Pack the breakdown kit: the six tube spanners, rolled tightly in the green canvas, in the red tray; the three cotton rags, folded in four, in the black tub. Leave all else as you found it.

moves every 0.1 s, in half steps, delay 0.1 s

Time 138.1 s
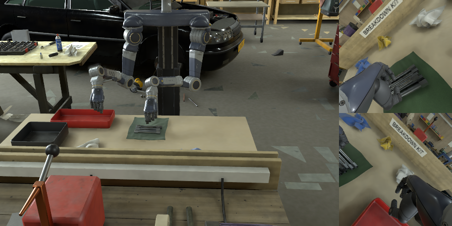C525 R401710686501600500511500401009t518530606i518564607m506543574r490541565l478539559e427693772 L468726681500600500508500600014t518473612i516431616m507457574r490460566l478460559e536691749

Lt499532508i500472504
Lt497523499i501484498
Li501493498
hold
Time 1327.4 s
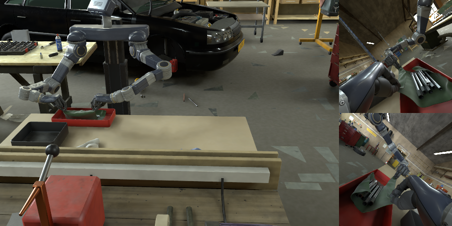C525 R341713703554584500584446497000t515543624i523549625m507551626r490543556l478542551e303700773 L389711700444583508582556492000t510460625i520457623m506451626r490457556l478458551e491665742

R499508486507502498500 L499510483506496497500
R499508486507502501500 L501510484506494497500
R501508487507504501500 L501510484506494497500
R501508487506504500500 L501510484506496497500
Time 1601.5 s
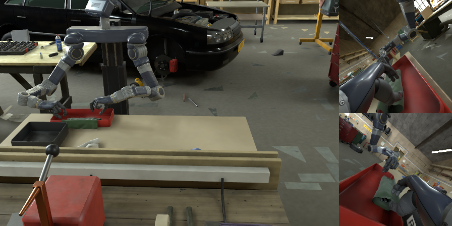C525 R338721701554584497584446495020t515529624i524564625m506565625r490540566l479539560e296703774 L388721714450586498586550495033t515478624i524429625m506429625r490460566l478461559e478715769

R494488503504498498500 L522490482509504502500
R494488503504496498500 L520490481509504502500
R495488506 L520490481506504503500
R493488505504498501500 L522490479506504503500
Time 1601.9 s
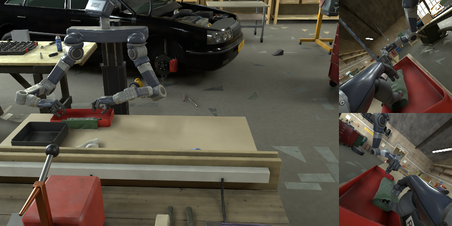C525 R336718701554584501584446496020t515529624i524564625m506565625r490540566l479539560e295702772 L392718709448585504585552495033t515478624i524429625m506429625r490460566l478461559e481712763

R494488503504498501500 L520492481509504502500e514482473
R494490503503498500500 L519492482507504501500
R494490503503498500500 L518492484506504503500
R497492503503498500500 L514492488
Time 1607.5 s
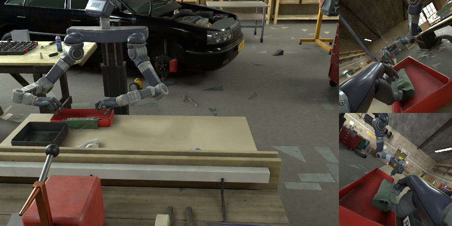C525 R333714699554584507584446498030t515525624i524570625m506570625r490540566l479539560e292696766 L399716700447584515584554491033t515478624i524429625m506429625r490460566l478461559e483705751

R492488471499490499500e497468453 L511496459500514500500
R492488471499490499500e502468450 L511498459500514500500
R493492469499488501500 L510502457499514501500
R493498469499486501500 L507506457499514501500
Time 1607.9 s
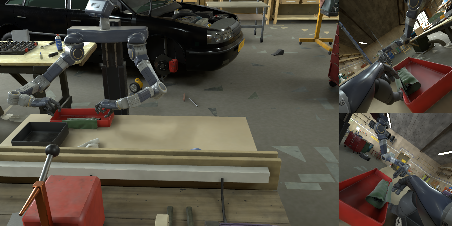C525 R331712692554583511583445505033t515523624i524571625m506571625r490540566l479539560e292689756 L401716690449583521582555482033t515478624i524429625m506429625r490460566l478461559e480697739

R495502470500486500500 L506510462500512500500
R496502472500488500500 L504510466499512499500
R498500479499492501500 L503506476499508499500
R500500489499494501500 L502502486500506500500
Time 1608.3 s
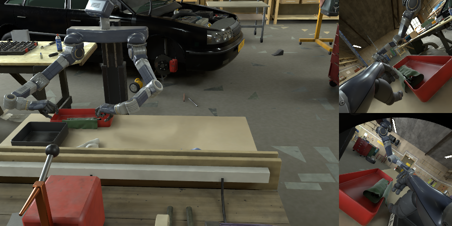C525 R330713685553583516583445513033t515523624i524571625m506571625r490540566l479539560e297681744 L402718682451583525580555475033t515478624i524429625m506429625r490460566l478461559e474691730

L501502496
R501498501 L501500501
hold
L501498501
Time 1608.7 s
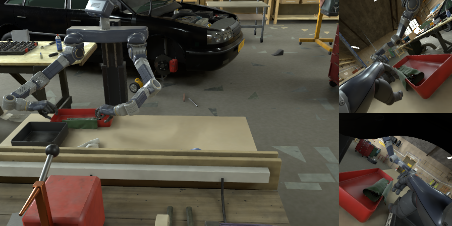C525 R330713685553583516582445514033t515523624i524571625m506571625r490540566l479539560e298680742 L402718682451583526580555474033t515478624i524429625m506429625r490460566l478461559e473690729

hold
hold
hold
hold
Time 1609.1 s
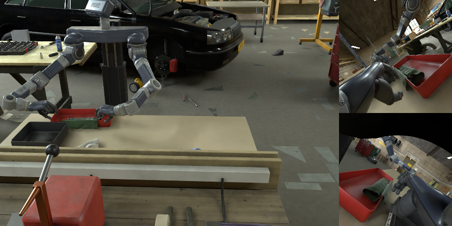C525 R330713685553584516583445514033t515523624i524571625m506571625r490540566l479539560e298680742 L402718681451583526580555474033t515478624i524429625m506429625r490460566l478461559e473689729

hold
hold
hold
hold
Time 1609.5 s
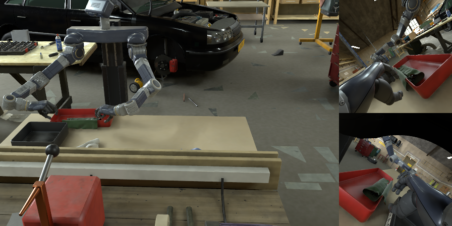C525 R330713685553584516583445514033t515523624i524571625m506571625r490540566l479539560e298680742 L402718681451583526580555474033t515478624i524429625m506429625r490460566l478461559e473689729

hold
hold
hold
hold
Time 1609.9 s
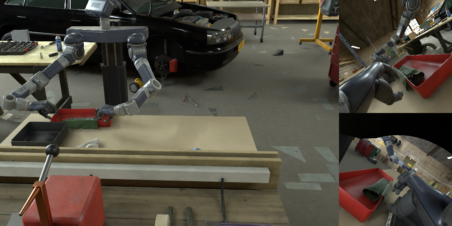C525 R330713685553584516583445514033t515523624i524571625m506571625r490540566l479539560e298680742 L402718681451583526580555474033t515478624i524429625m506429625r490460566l478461559e473689729

hold
hold
hold
hold
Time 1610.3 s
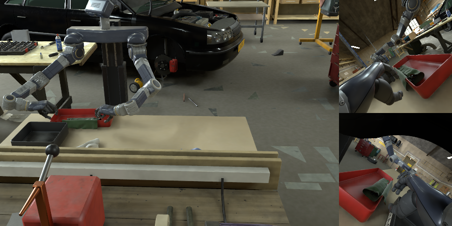C525 R330713685553584516583445514033t515523624i524571625m506571625r490540566l479539560e298680742 L402718681451583526580555474033t515478624i524429625m506429625r490460566l478461559e473689729

hold
hold
hold
hold
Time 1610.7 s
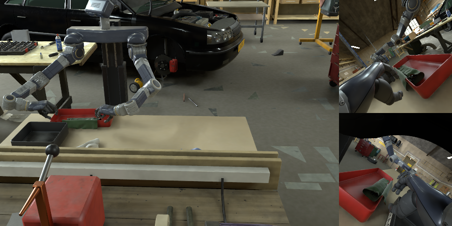C525 R330713685553584516583445514033t515523624i524571625m506571625r490540566l479539560e298680742 L402718681451583526580555474033t515478624i524429625m506429625r490460566l478461559e473689729

hold
hold
R506502505499502499500t500497500i500502500m500503500 L497502506499498501500t500503500i500497500m500497500
R509506508498504496500t500488500i500511500m500511500 L493504510497494503500t500511500i500488500m500488500
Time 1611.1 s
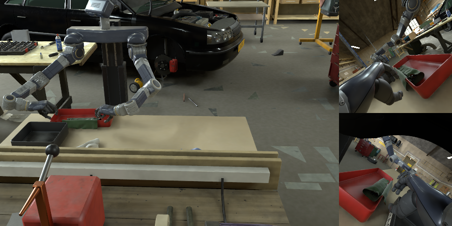C525 R330713685553583515582445514034t515523624i524572625m506571625r490540566l479539560e298681743 L401718682451583525580555474034t515478624i524429625m506428625r490460566l478461559e473690730

R510508509498506496500t500487500i500513500m500513500 L489506515497492506500t500513500i500487500m500487500
R513510509497506494500t500490500 L486508515496492507500e509520519
R513512509497506494500 L486508515496492507500t500504500e509520522
R513512509497506494500 L486508515496490507500e507522525
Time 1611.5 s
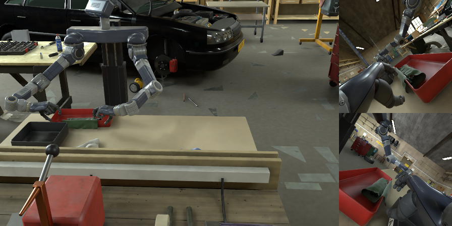C525 R332716686557581512581442511059t515510624i524584625m506584625r490540566l479539560e297686747 L398720684446582520579558478059t515490624i524416625m506416625r490460566l478461559e475695734

R512510508497506494500 L486508515496490507500
R512508508497506494500 L489506515496492507500
R510506507497504494500 L492504512497494506500
R506504505498502496500 L495502509
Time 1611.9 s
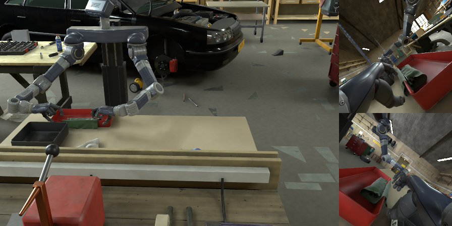C525 R335718687560579508579439509060t515509624i524584625m506584625r490540566l479539560e297690751 L395722686441579515577561481060t515491624i524416625m506416625r490460566l478461559e476700740

hold
R500500503500502500500
hold
R503498503
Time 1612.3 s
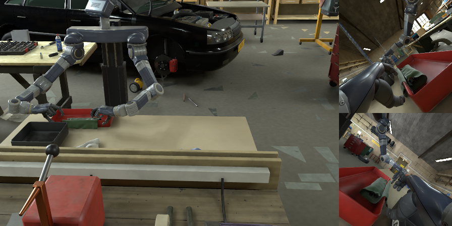C525 R335718687561579507578438508060t515509624i524584625m506584625r490540566l479539560e297691752 L395722687441579514577561481060t515491624i524416625m506416625r490460566l478461559e476700740

hold
hold
hold
hold
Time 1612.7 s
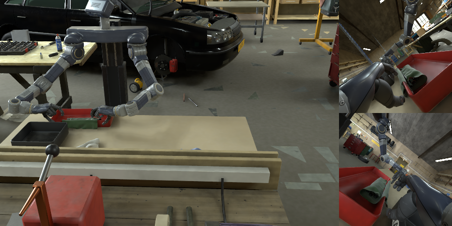C525 R335718687561579507578439509060t515509624i524584625m506584625r490540566l479539560e297691752 L395722687441579514577561481060t515491624i524416625m506416625r490460566l478461559e476700740

hold
hold
hold
hold
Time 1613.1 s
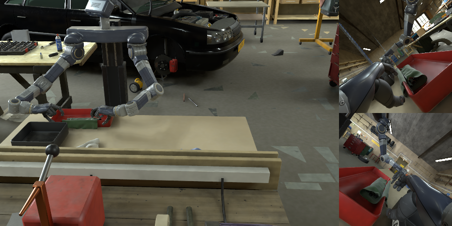C525 R335718687561579507578438508060t515509624i524584625m506584625r490540566l479539560e297691752 L395722687441579514577561481060t515491624i524416625m506416625r490460566l478461559e476700740

hold
hold
hold
hold
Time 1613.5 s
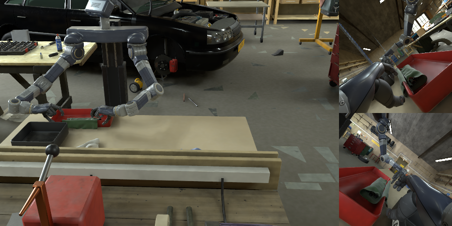C525 R335718687561579507578438508060t515509624i524584625m506584625r490540566l479539560e297691752 L395722687441579514577561481060t515491624i524416625m506416625r490460566l478461559e476700740

hold
hold
hold
hold
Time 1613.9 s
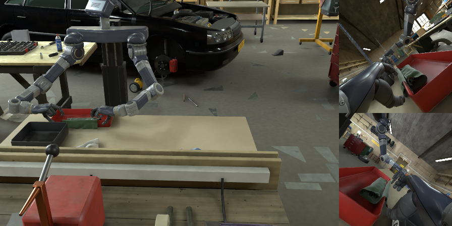C525 R335718687561579507578438509060t515509624i524584625m506584625r490540566l479539560e297691752 L395722687441579514577561481060t515491624i524416625m506416625r490460566l478461559e476700740

hold
hold
hold
hold
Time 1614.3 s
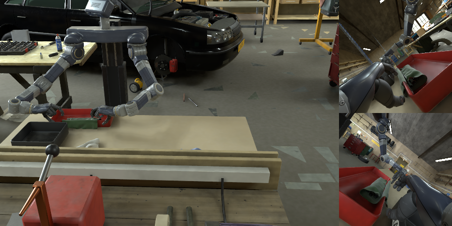C525 R335718687561579507578438509060t515509624i524584625m506584625r490540566l479539560e297691752 L395722687441579514577561481060t515491624i524416625m506416625r490460566l478461559e476700740

hold
hold
hold
hold
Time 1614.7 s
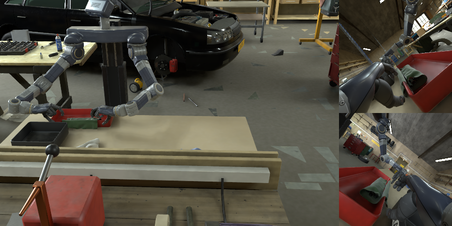C525 R335718687561579507578438509060t515509624i524584625m506584625r490540566l479539560e297691752 L395722687441579514577561481060t515491624i524416625m506416625r490460566l478461559e476700740

hold
hold
hold
hold
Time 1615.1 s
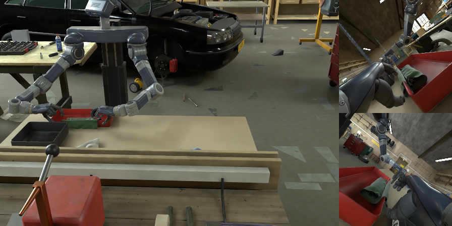C525 R335718687561579507578438509060t515509624i524584625m506584625r490540566l479539560e297691752 L395722687441579514577561481060t515491624i524416625m506416625r490460566l478461559e476700740

hold
hold
hold
hold
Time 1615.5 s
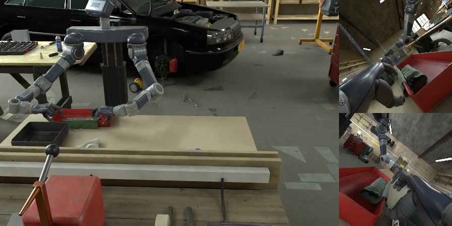C525 R335718687561579507578438509060t515509624i524584625m506584625r490540566l479539560e297691752 L395722687441579514577561481060t515491624i524416625m506416625r490460566l478461559e476700740

hold
hold
hold
hold
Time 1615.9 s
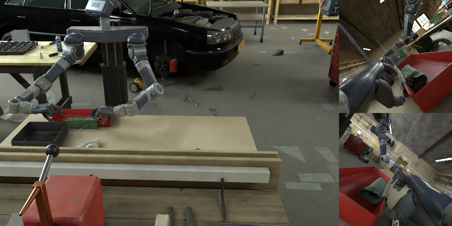C525 R335718687561579507578438509060t515509624i524584625m506584625r490540566l479539560e297691752 L395722687441579514577561481060t515491624i524416625m506416625r490460566l478461559e476700740

hold
hold
hold
hold
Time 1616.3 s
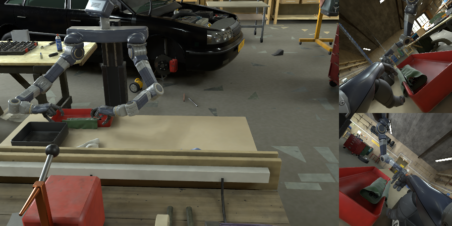C525 R335718687561579507578438509060t515509624i524584625m506584625r490540566l479539560e297691752 L395722687441579514577561481060t515491624i524416625m506416625r490460566l478461559e476700740

hold
hold
hold
R503502503 L497500503
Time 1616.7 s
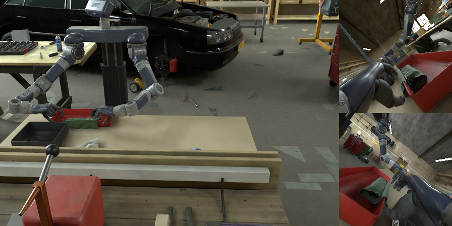C525 R335718687561579507578438509060t515509624i524584625m506584625r490540566l479539560e297691752 L395722687441579514577561481060t515491624i524416625m506416625r490460566l478461559e476700740

R507506504497502500500 L496502504
R511510502497506500500 L496506507
R513510504497506500500 L495506509
R513510504497506500500 L495506509499498501500
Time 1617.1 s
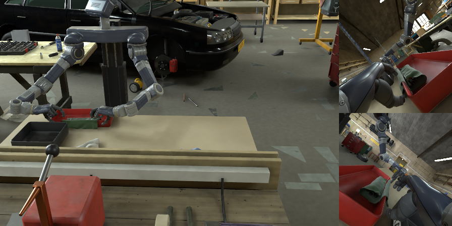C525 R337720687561579504579439507060t515509624i524584625m506584625r490540566l479539560e297693754 L394723688441579514577561481060t515491624i524416625m506416625r490460566l478461559e476701741

R513512504497506500500 L493508507
R514512502496508499500 L493508507
R514512502496508499500 L493506507
R514512502497506500500e499510513 L493504507
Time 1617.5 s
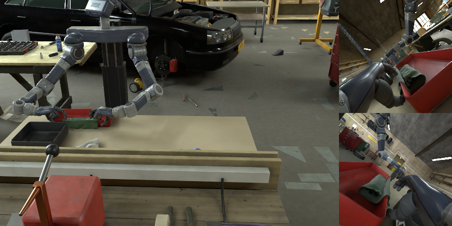C525 R340723687562579499579438504060t515509624i524584625m506584625r490540566l479539560e299697758 L392725689440579514577562482060t515491624i524416625m506416625r490460566l478461559e475702742

R516510504497506500500 L492504506
R516508504496506499500 L490504505
R516508504496506499500 L490504505
R519508504497506500500 L490502505
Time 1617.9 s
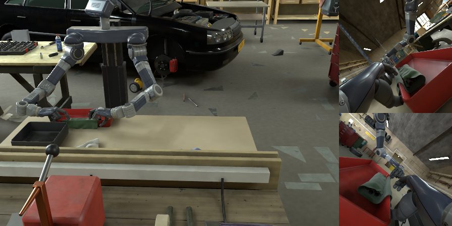C525 R343726687562578494579438502060t515509624i524584625m506584625r490540566l479539560e299700761 L390726689440579514577561482060t515491624i524416625m506416625r490460566l478461559e474703742

R519506504497506500500 L489502503
R519506504497504500500 L489502503
R517504502497502500500 L489502503
R520502502 L487500502
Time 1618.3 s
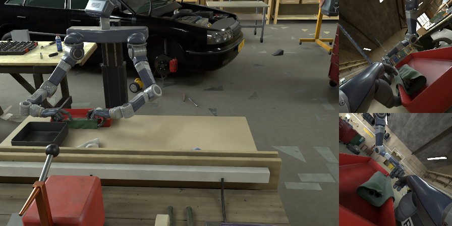C525 R347727687561578490579438501060t515509624i524584625m506584625r490540566l479539560e301703764 L387727690440579514577561482060t515491624i524416625m506416625r490460566l478461559e473703742

R520500502 L487498502
R517500502 L489498503
R517498502 L489498503
R514498502 L492500503
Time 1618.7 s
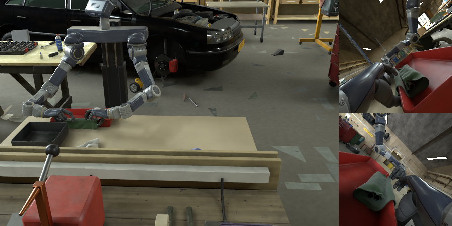C525 R351728687561578490579438501060t515509624i524584625m506584625r490540566l479539560e302704764 L384727690440579514577561482060t515491624i524416625m506416625r490460566l478461559e471704741

R509500502 L494500503
hold
R503498503
L501498501
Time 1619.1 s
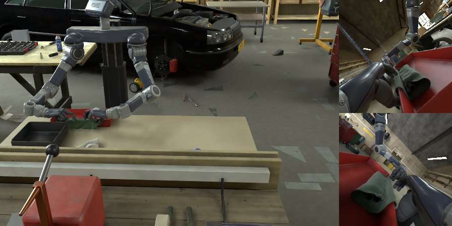C525 R352728687561578490579438501060t515509624i524584625m506584625r490540566l479539560e302704764 L383727690440579514577561482060t515491624i524416625m506416625r490460566l478461559e471704741

R501498501
hold
hold
hold
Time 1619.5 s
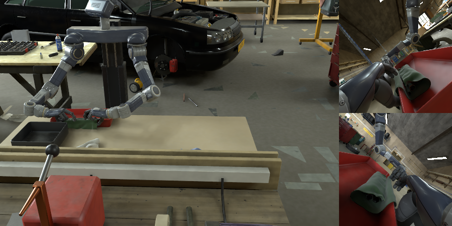C525 R352728687562578490579438501060t515509624i524584625m506584625r490540566l479539560e302704764 L384727690440579514577562482060t515491624i524416625m506416625r490460566l478461559e471704741

hold
hold
hold
hold
